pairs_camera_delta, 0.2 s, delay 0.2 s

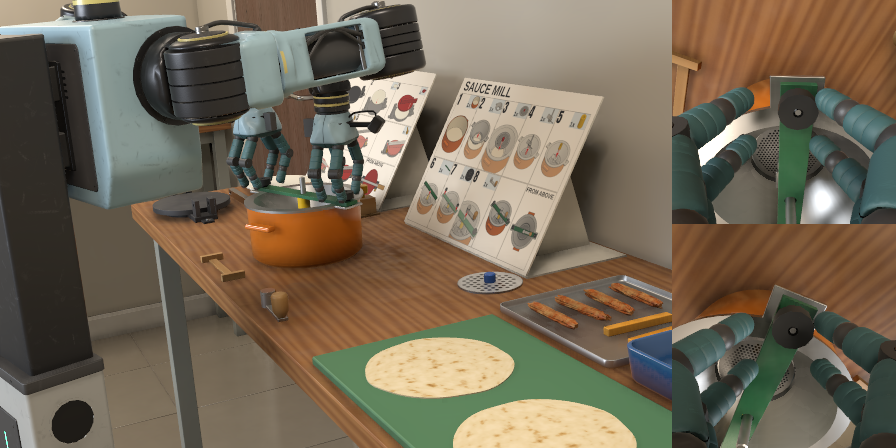R 5 -58 1645, 8 96 26, -42 26 -87, 38, tips 18 -27 131, 19 27 131, -19 27 131, -19 -27 131. L -135 -85 1783, 8 96 25, 72 -23 65, 38, tips 18 28 131, 19 -27 131, -19 -28 131, -19 27 131. Base. Camera 490, -8 -96 -25

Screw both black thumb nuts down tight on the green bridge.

R: position x=+0 y=+0 z=+0 grip=+1 thumb thumb_x=+0 thumb_y=+0 thumb_z=+0 index index_x=+0 index_y=+0 index_z=+0 middle middle_x=+0 middle_y=+0 middle_z=+0 ring ring_x=+0 ring_y=+0 ring_z=+0 | L: position x=+8 y=+1 z=-4 rotation rx=-1.8 ry=-20.5 rz=-5.3 grip=-1 thumb thumb_x=+0 thumb_y=-1 thumb_z=+0 index index_x=+0 index_y=+0 index_z=-1 middle middle_x=+0 middle_y=+0 middle_z=+1 ring ring_x=+0 ring_y=+0 ring_z=+0 | base forward=+0 left=+0 turn_left=+0.0
